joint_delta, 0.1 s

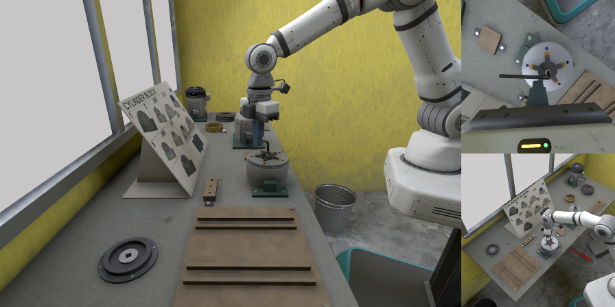R joints -33 31 89 0 60 -29, 545 311 123, 0 0 -100, -88 47 0, 0. Torso joints 435. Base. Camera 321 922 369, 42 -81 -40, -89 -45 -1

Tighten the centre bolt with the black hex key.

R505496508500497495500 B500500500
